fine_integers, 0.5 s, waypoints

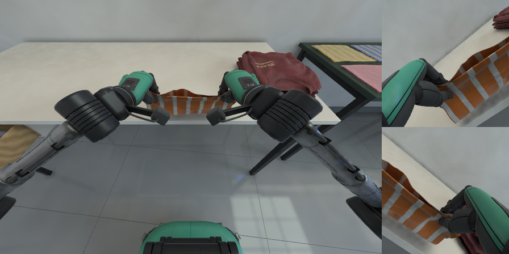R 529 -101 899, 53 8 -85, 84 13 53, 0, tips 14 41 125, 23 51 126, 6 52 127, -13 47 122, -28 49 109. L 529 111 894, 52 -7 -85, -84 13 -52, 0, tips 15 -39 125, 22 -52 126, 3 -51 127, -12 -47 121, -27 -49 110. Base. Head 0 35. Camera 209 0 1151, 61 0 -79, 0 -100 0
52863,-10078,89853,17625,20640,5937,0,1417,4063,12470,2288,5074,12585,562,5202,12676,-1295,4728,12169,-2759,4887,10928,52921,11127,89400,-17779,20626,-5785,0,1495,-3898,12529,2163,-5158,12603,312,-5114,12665,-1240,-4709,12135,-2702,-4893,10967,0,0,0,-14,6178

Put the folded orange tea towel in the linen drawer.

52945,-10073,90922,17810,20893,5534,0,1970,7648,10493,1892,2985,11553,523,3916,12054,-1295,4722,12169,-2765,4881,10928,52910,11111,90502,-17991,20863,-5473,0,1960,-7776,10537,1855,-2890,11548,512,-3833,11977,-1226,-4746,12201,-2703,-4888,10967,6,2,0,-14,6181
